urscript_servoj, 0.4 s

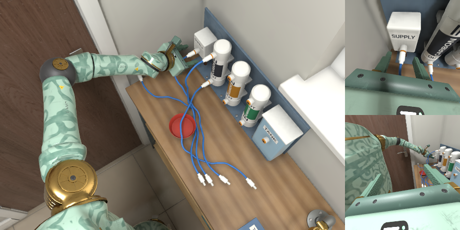R joints 28 44 -15 133 -75 75 -70, 310 -88 366, -21 98 -7, 98 21 3, 110. L joints 71 84 -93 88 26 -21 -113, 535 601 135, 78 22 -58, 10 -97 -23, 58. Torso joints 330. Base. Camera 248 21 1103, 12 37 -92, 90 -43 -6
servoj([0.4810, 0.7752, -0.2572, 2.3137, -1.3084, 1.3149, -1.2203]) # right
rq_move(0) # right
servoj([1.2343, 1.4608, -1.6307, 1.5399, 0.4603, -0.3730, -1.9732]) # left
rq_move(122) # left
set_torso([0.330])
set_base([0.000, 0.000, 0.0000])

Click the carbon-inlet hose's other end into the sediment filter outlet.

servoj([0.4805, 0.7754, -0.2571, 2.3132, -1.3082, 1.3152, -1.2212]) # right
servoj([1.2143, 1.6052, -1.6280, 1.7281, 0.3914, -0.3571, -1.9693]) # left
set_base([0.000, 0.000, 0.0001])
